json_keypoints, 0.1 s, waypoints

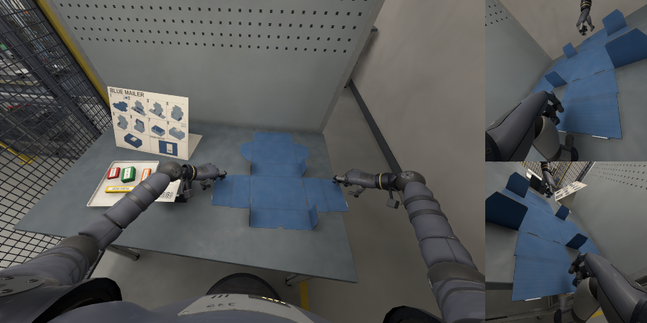R 534 -394 24, 10 16 -98, 51 84 19, 30, tips 16 16 107, 16 78 107, 6 43 74, -10 40 66, -21 39 59. L 523 155 22, 11 -16 -98, -55 81 -19, 29, tips 16 -17 107, 16 -78 108, 6 -43 75, -10 -40 66, -21 -39 60. Base. Head 4 51. Camera 126 6 680, 63 5 -78, 8 -100 0
{"right": {"points": [522.4, -414.2, 141.5, 521.6, -415.4, 19.0, 547.1, -373.6, 28.5], "thumb": [15.9, 15.7, 107.0], "index": [15.9, 77.9, 107.2], "middle": [5.8, 43.2, 74.1], "ring": [-10.1, 39.8, 65.7], "little": [-21.4, 38.8, 59.4]}, "left": {"points": [510.3, 173.7, 140.0, 509.9, 174.7, 17.5, 536.8, 134.8, 26.9], "thumb": [15.8, -16.6, 106.9], "index": [15.9, -77.6, 107.7], "middle": [5.9, -43.5, 74.6], "ring": [-9.9, -40.1, 65.9], "little": [-21.5, -39.0, 59.6]}, "base": [0.0, 0.0, 0.000], "head": [0.076, 0.889]}

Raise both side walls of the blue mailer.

{"right": {"points": [522.3, -415.0, 118.3, 523.1, -414.3, -4.2, 548.1, -373.0, 6.1], "thumb": [15.8, 15.6, 106.9], "index": [15.8, 77.2, 107.5], "middle": [5.7, 43.2, 74.0], "ring": [-10.2, 39.9, 65.9], "little": [-20.8, 38.5, 59.5]}, "left": {"points": [508.9, 173.2, 117.2, 508.5, 173.2, -5.3, 535.7, 133.2, 4.6], "thumb": [15.8, -15.6, 106.3], "index": [15.4, -78.1, 107.6], "ring": [-9.9, -40.2, 66.2], "little": [-21.2, -39.0, 60.0]}, "base": [-0.3, 0.0, 0.001], "head": [0.065, 0.888]}
